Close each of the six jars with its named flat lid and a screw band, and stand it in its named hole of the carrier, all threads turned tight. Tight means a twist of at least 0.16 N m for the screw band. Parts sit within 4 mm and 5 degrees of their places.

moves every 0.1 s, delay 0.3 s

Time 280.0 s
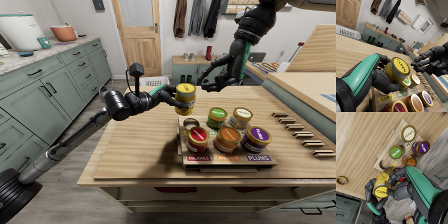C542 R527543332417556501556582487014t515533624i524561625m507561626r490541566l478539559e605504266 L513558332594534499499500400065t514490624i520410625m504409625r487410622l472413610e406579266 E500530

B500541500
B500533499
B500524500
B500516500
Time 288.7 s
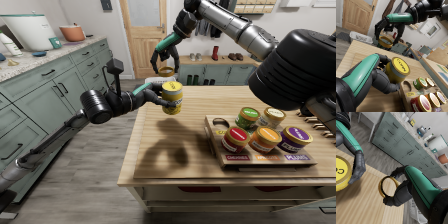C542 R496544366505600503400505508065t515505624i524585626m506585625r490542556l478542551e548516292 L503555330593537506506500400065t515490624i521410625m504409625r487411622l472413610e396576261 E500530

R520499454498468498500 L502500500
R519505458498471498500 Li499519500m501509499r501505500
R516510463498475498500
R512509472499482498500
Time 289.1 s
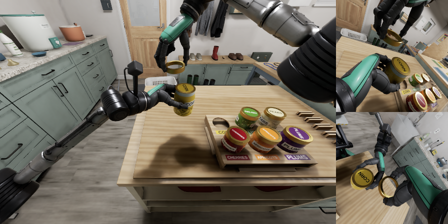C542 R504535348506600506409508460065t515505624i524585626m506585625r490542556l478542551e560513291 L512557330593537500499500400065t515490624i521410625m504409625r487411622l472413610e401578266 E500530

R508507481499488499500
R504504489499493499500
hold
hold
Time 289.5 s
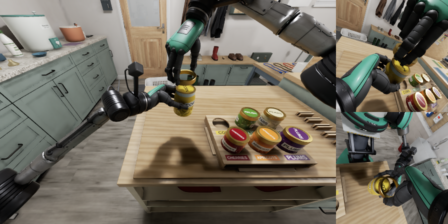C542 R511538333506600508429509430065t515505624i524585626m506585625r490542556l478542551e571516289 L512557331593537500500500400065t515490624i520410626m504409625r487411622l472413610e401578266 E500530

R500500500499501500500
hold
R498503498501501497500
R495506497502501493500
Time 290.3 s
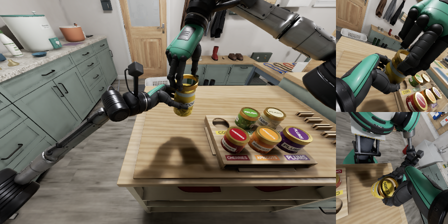C542 R511540330510599508433513427065t515505624i524585626m506585625r490542556l478542551e571517290 L512557331593537500500500400065t515490624i520410626m504409625r487411622l472413610e401578266 E500530

R504501504497500503500
R503502503494500505500
R503503502493500506500e500504501
R503503502493500507500
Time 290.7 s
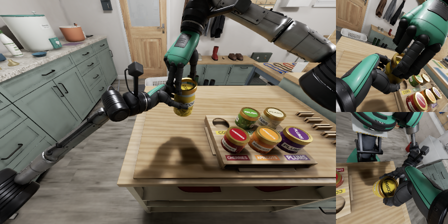C542 R512544331514599509433516427065t515505624i524585626m506585625r490542556l478542551e571518290 L512557331593537500500500400065t515490624i520410626m504409625r487411622l472413610e401578266 E500530

R501503500494500506500 L500498499
R499504498496502503500
R498503498499508501500
R500501500500517500500
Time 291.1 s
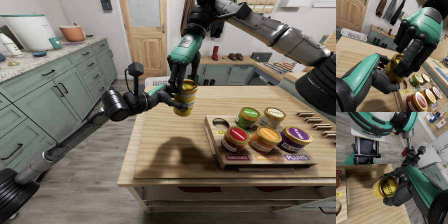C542 R512545332506600500432504426065t515505624i524586626m506585625r490542556l478542551e571520290 L512557331593537500500500400065t515490624i520410626m504409625r487411622l472413610e402578266 E500530

R502500501501530500500
R502500501501542499500e541500484
R503500501501549499500
R503499501501552500500e543493475
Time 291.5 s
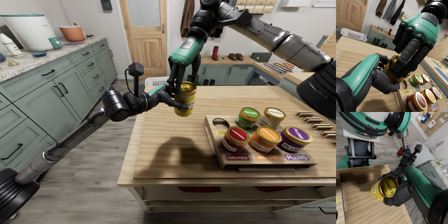C542 R512546332502600496424499435065t514505624i524586626m506585625r490542556l478542551e575522290 L512557331593537500500500400065t514489624i520410626m504409625r487411622l472413610e402578266 E500530

R502499501501553500500
R502499500501553500500
R502500499501552500500e524484478 Lt501468494
R502499500501552500500
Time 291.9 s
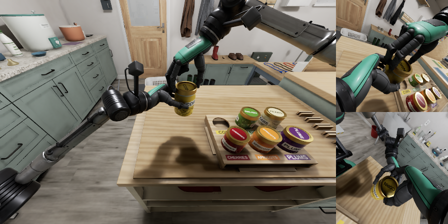C542 R512546332501600496400501493065t514505624i524586626m506585625r490542556l478542551e591521282 L512557330593537500500500400065t515489624i520409626m504409625r487411622l472413610e402578266 E500530

R502499499501552499500
R501499499501552499500e494474494
R500499498501552500500
R500499498501553500500
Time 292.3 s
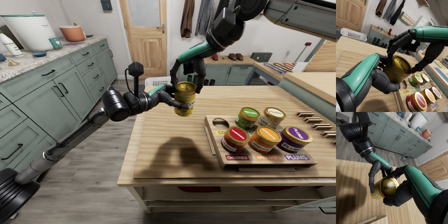C542 R513546332499600496422501563065t515505624i524586626m507585625r490542556l478542551e601515273 L512557331593537500500500400065t515489624i520409626m504409625r487411622l472413610e402578266 E500530

R500499498500553500500e468473510
R500499498500552500500
R500499498500552499500
R499499498500553499500e452482514
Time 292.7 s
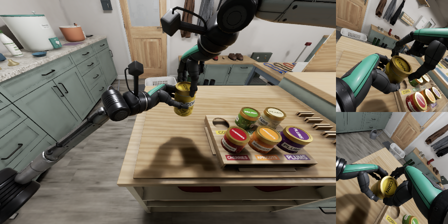C542 R513546332498600499486501599065t515505624i524586626m507585625r490542556l478542551e596505272 L512557331593537500500500400065t515489624i520409626m504409625r487411622l472413610e402578266 E500530

R498499498500553499500e447476507
R498499497500552500500e443468496
R498499497501552500500e446476495
R499499498501552500500t502515500m499494500r500501500
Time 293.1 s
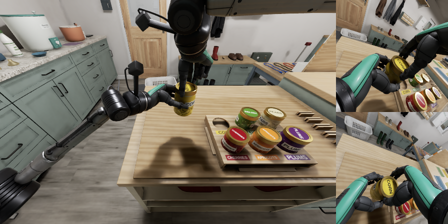C542 R514546331499600501557500582065t514505624i524585626m506584625r490542556l478542551e579496278 L512557330593537500500500400065t514489624i520409626m504409625r488411622l472413610e402578266 E500530

R499499499500550500500e460506509
R499500500500546500500e464505505
R499499499500536500500e470500499
R499499498500525500500e477499497
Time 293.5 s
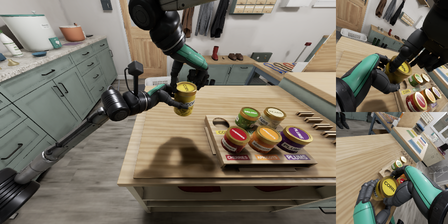C542 R513546331501600502598499521065t514505624i524585626m506585625r490542556l478542551e558488278 L512557330593537500500500400065t514490624i520410626m504409625r488411622l472413610e402578266 E500530

R499498499501513500500
hold
hold
hold
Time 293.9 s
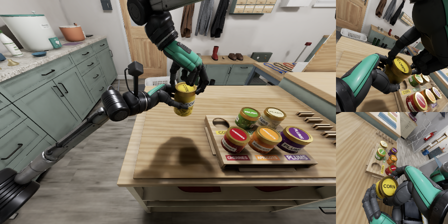C542 R513546331503600501595498468065t515505624i524585626m506585626r490543556l478542551e546489278 L512557330593537500500500400065t514490624i520410626m504409625r488411622l472413610e402578266 E500530

R500499499500500500500t501511500i500494499m500495499 Li501519499
R500499499500501500500t500504500i500498500m500498500
Rt500499500i500501500m500501500
R500499500500499500500t500499500i500501500m500501500
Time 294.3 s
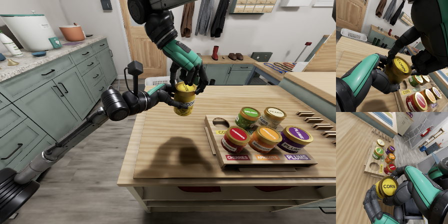C542 R513546331503600501594498465065t515505624i524586626m506585626r490543556l478542551e545489278 L512557330593537500500500400065t514490624i520410626m504409625r488411622l472413610e401578266 E500530

R500499500499491500500t500498500i500502500m500502500e502495496
R501499500499480500500t500498500i500502500m500503500
R501499500499465501500t500495500i500506500m500508500r500499501l500499501
R500500501499453501500t501494500i500507500m500508500r500500503l500498504e527483486
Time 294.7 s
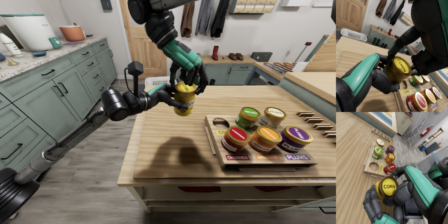C542 R513546331503600501593498464069t514503624i524587625m506586626r490543556l478542551e545489278 L512557330593537500500500400065t514490624i521410626m504409625r488411622l472413610e402578266 E500530

R500500501499446500500t501496500r500498506l500499503e537488489 Lt504468493i500518499m500509499r499505500
R500499501499445500500t501500500m501502499r500499503l501498504
R499499500499445500500t500501500r500497504l501498503
R499499500499445500500r500498503l501499503
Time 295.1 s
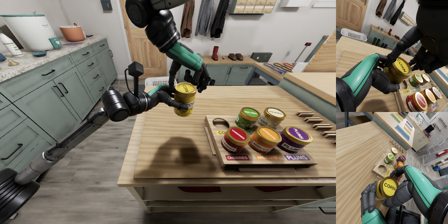C542 R513547331501600500600499509079t514499624i524593626m506593626r490542557l478541553e551485275 L512557331593537500500500400065t513490624i521410626m504409625r488411622l472413610e402578266 E500530

R499500499499444500500r500499503
R500500499499444500500r500500502l501500502e553517490
R501500499500445500500r500500502
R501499499500445500500r500500502l500500501
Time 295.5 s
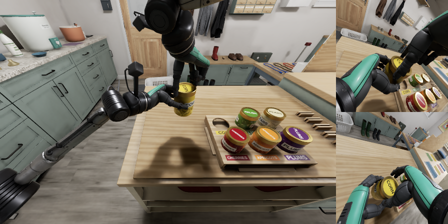C542 R512547332501600499563500578082t515498624i524595625m506595625r490540563l478538557e570484271 L512557331593537500500500400065t514490624i521410625m504409625r487411622l472413610e402578266 E500530

R502500499499445500500r500501501l500501501e541532495
R502501500499445501500
R502501500499446501500
R502501501499447501500e511532510
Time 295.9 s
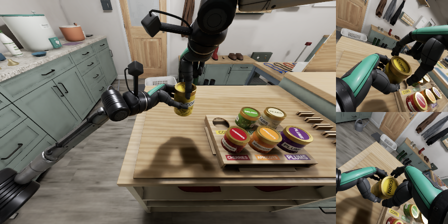C542 R512546331502600499488501599082t515498624i524595625m507595625r490539565l479538559e591493267 L512557330593537500500500400065t514490624i521410625m504409625r487411622l472413610e402578266 E500530

R501501501498447500500
R500501500498445500500
R500501499498444501500e478520527 Lt505468494m500509499r501505500
R500501499499444501500
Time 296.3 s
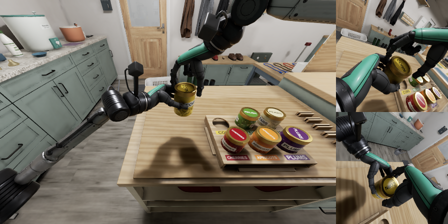C542 R513547331502600500422502562082t515498624i524595625m507595625r490540566l479539560e600506269 L512557331593537500500500400065t514490624i521410625m504409625r487411622l472413610e401578266 E500530

R500500499499445501500
R499501499499446500500e455507527
R499500500499456500500
R499500499499468499500
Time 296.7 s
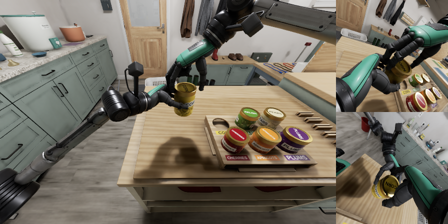C542 R513547331501600499401501488082t515498624i524595625m507595625r490540566l479539560e593515279 L512557331593537500500500400065t515490624i521410625m504409625r487411622l472413610e402578266 E500530

R500499499499482499500
hold
Lt502468494
hold
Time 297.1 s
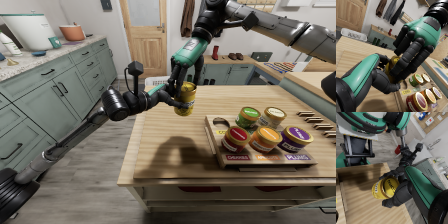C542 R513546331500600499427499432082t515498624i524595625m507595625r490540566l479539560e577517287 L512557330593537500500500400065t516490624i521410625m504409625r488411622l472413610e402578266 E500530

R500500499t500503500i500498500m500497500
Rt500506500i500495500m500494500
R499499499500501498500t500506500
Rt500506500i500495500m500495500
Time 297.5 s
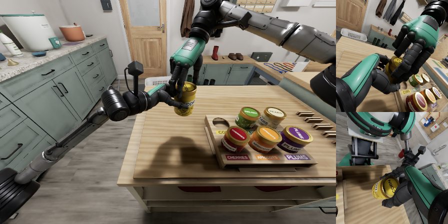C542 R513546331501600498431499428082t515498624i524595625m507595625r490540566l479539560e575517288 L512557330593537500500500400065t515490624i521410625m504409625r488411622l472413610e402578266 E500530

R498500500499501498500t500506500i500495500m500495500
R499500500499501498500t500506500i500495500m500499500
R499500499500502499500t500501500i499500500
R500499499t500507500i499498500m500497500r500500499l500500499
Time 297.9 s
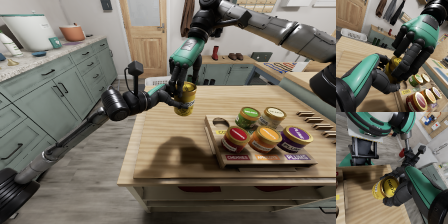C542 R513546331503600498431501428070t515505624i524589625m506589625r490540566l479539560e574517289 L512557330593537500500500400065t515490624i521410625m504409625r488411622l472413610e402578266 E500530

Rt501512500i499495500m500494500r500500497l500500497
R500499500500501500500t501516500i500493500m500492500l501500497
Rr500500497
R500499499500501500500t501516499i500492500m499491499r500500497l501501498
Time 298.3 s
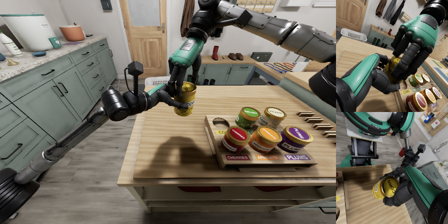C542 R512547331504600498429501429068t515506624i523588625m507589625r490540565l479539559e574517289 L512557330593537500500500400065t515490624i521410625m504409625r488411622l472413610e402578266 E500530

R500499499500502500500l501501498
R500499499500508500500r500500497l500500498
R500500499501516500500i499492500r500500497l500500498e516496494
R500500499502528500500
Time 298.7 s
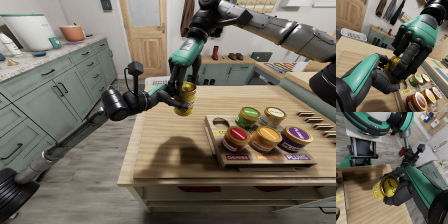C542 R513546331504600497428501430066t515507624i524588625m506588625r490540562l479540556e574517289 L512557330593537500500500400065t515490624i521410625m504409625r488411622l472413610e402578266 E500530

R500499499502539499500r500501497l500501498
R501500500502546499500e539492478
R501499500502549500500
R500499500503550500500r500501499l500501499
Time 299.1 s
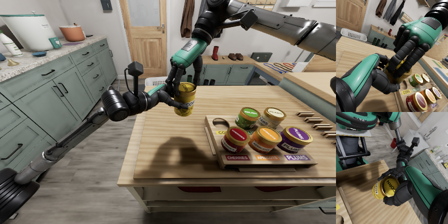C542 R512547331504600498411503454066t515507624i524588625m506588625r490540559l479540553e581516286 L512557331593537500500500400065t515490624i521410625m504409625r488411622l472413610e402578266 E500530

R500499500503550500500e524482474
R499499500502550499500
R499498499502551499500r499501499l500500499
R499499499502551499500e496469484
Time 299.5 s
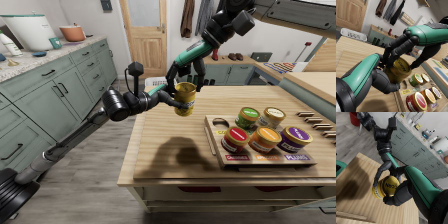C542 R512547331505600497403505522066t516507624i524588625m506588625r490542557l478541552e595512276 L512557331593537500500500400065t515490624i521409625m504409625r487411622l472413610e402578266 E500530

R499499500503551500500
R499499500502551500500e477466494 Lt501468494m501509499
R499498500502551499500
R499498500502551499500e460469502
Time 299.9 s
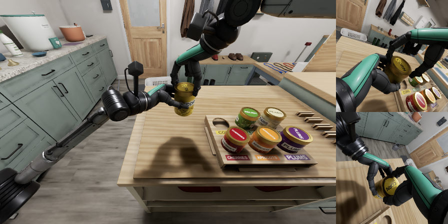C542 R512547331504600497441505581066t516507624i524588625m506588625r490542556l478541551e597501268 L512557330593537500500500400065t516489624i521409625m504409625r487411622l472413610e402578266 E500530

R499499500502551499500t499516499m501492499r500501500
R499499500502551499500e451480507
R499499500502551499500
R499499500502551499500
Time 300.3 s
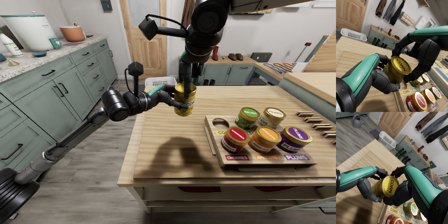C542 R512548331504600497510502599066t516507624i524587625m506588625r489542556l478541551e586489267 L512557331593537500500500400065t515489624i521409625m505409625r488411622l472413610e402578266 E500530

R500499500502551499500e456506517
R500500500501549499500
R500500499501546499500
R500499499501536499500t503517499e470507508
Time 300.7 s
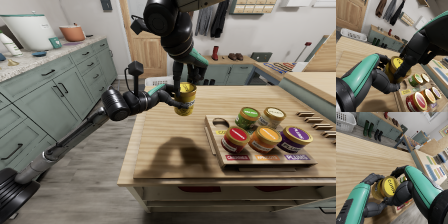C542 R512547332504600498573499568066t514506624i524587625m507588625r490543556l478541551e567483271 L512557331593537500500500400065t515489624i521409625m505409625r488411622l472413610e402578266 E500530

R500499498500526499500
R500499498500514500500
R500500499
hold
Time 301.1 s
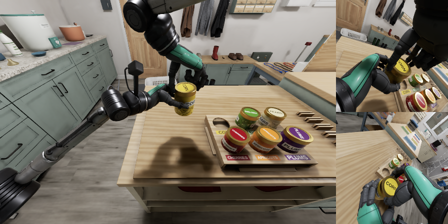C542 R512547332504600498599496517066t514506624i524587625m507588625r490543556l478541551e553487276 L512557330593537500500500400065t515490624i521410625m505409625r488411622l472413610e402578266 E500530

hold
R500499499500506500500
R500499499500512500500t503520499i499492500m499491499
R500499500500517500500t503521499i499491500m499490499e489505503
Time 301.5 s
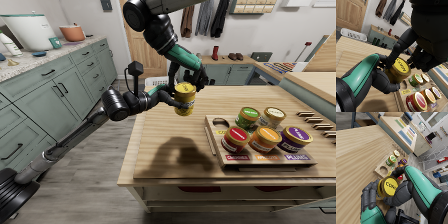C542 R512548332504600498600496509066t515506624i524587625m507587625r490543556l478541551e550488277 L512557330593537500500500400065t515490624i521410625m505409625r488411622l472413610e402578266 E500530

R501499500500519500500
R501499499501518500500
R501499499501515500500t506521499e490502501
R500498499500509500500
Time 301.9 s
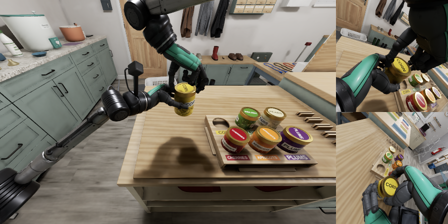C542 R512548332503600497600497491066t513507624i524587625m507588625r490543556l478541551e548489279 L512557330593537500499500400065t514490624i521410625m505409625r488411622l472413610e402578266 E500530

R500498499t510521499
hold
hold
Lt506467494i499518500
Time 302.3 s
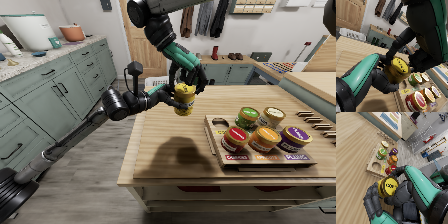C542 R512548332502600497597497475065t512507624i525586626m507588626r490543556l478541551e544490279 L512557330593536499499500400065t512490624i521410625m505409625r488410622l472413610e401578266 E500530

hold
hold
hold
Lt507467493i499518499m499509499
hold
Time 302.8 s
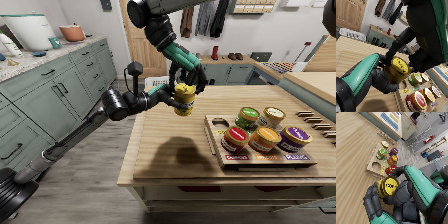C542 R512548332502600497597497475065t514507624i525586626m507588626r490543556l478541551e544490279 L512557330593536499499500400065t513490624i521410626m505409625r488410622l472413610e401578266 E500530

Rt508521498i497491500m499489498
hold
Rt508530496i497487499m499485497 L499500500t503483498i499509500m500505499r500502500l500499500
Rt508534495i497485499m499483497 Lt499500500i500501500m501500500r500499500l500499500
Rt508535494i497484499m499482497 Lt500501500i500499500m500499500
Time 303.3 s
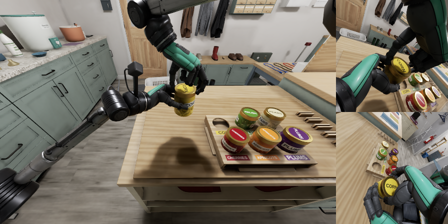C542 R513548332502600497597497475065t514507624i525586626m507588625r490543556l478541551e544490279 L512557330593537499499500400065t514490624i521410626m504409625r488411622l472413610e401578266 E500530

R501498499 L498499500t500501500i500498500m500498500r500498500l500499500
Rt503534494 L495499499t501501500i500498500m500497500r500497500l500498499
Rt499534494 L489499499t501502500i500498500m500497500r500496500l500497499
L480500498t501510500i500492500m500492500r500492500l500491497
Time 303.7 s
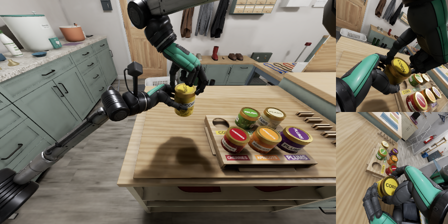C542 R513548332503600497597497475064t520508625i523586626m505587625r490543556l478541551e544491279 L511557331593537499499500400069t512493624i521408625m505408625r488410622l472413610e401578266 E500530

Rt496534494m501484497 L470500499t501515500i500488499m500488500r500490500l500487495
R502498499500498500500 L463499499t501517499i500490499r500488500l500489495
R507498500500494500500 L461499499i500495499l500492496
R515498501501488500500 L468499499500499500500t501505499l499495497
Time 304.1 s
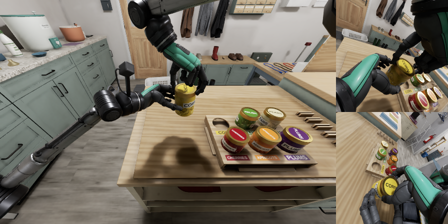C542 R513548332503600497597497474064t521508625i523586626m505586625r490543556l478541551e544491279 L505557330593537500500500400081t514498624i521402626m505402625r488403622l472407608e397577263 E500530

R524498502501482500500 L481500499500496499500
R533498502500475500500t498534493i500483498e537484486 L490501499500493499500
R540498503500470500500e546484482 L492501498500490499500
R543498503500467500500e554488478 L492501498500490499500
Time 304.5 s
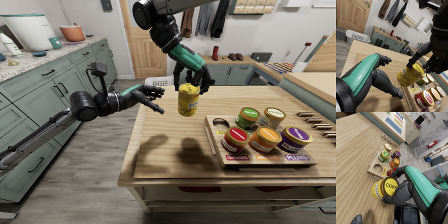C542 R517548332503600498599497486064t518508625i523586626m505587625r490543556l478541551e548489278 L491557331593536501501500400096t515512623i521394624m505394625r488393622l472398603e386570255 E500530

R544498503500466501500e563500480 L493501498500491499500
R544499503500465501500e571516483 L495501499500494499500
R544499503501465500500e574530483
R542500503501468500500e565534480
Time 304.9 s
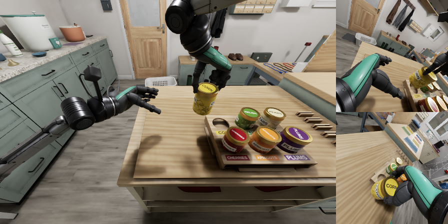C542 R533548333502600499596498529064t514508624i524585625m506587625r490543556l478541551e567483272 L488558331593535513514500401096t515512623i521394624m505394625r488393622l472399604e385571250 E500530

R537499503500473500500e552531477 L500500499500500500500
R529498502500479500500e539528481 L500499499e499498501
R520498501500485500500e527523486
R511498501500491500500t503534494i498485499
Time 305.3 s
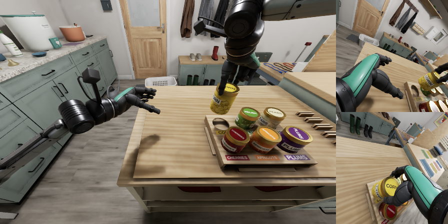C542 R550549335501600500571499570064t514508624i524585625m506587625r490543556l478541551e595493263 L487558331592534517518500402096t515512623i521394624m505394625r488393622l472399604e384573248 E500530

R505499500500496500500 L499500500
hold
hold
hold
